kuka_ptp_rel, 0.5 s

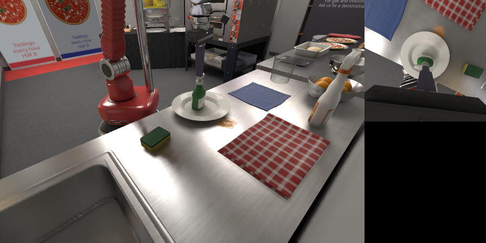R joints -64 13 89 0 78 0, 255 476 170, 0 1 -100, 90 -44 0, 0. Camera 950 477 433, -80 -9 -59, -10 100 -2

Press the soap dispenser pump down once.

PTP_REL {A1 0.00, A2 -0.24, A3 -1.60, A4 0.00, A5 1.83, A6 0.01}
GRIP(0.2)
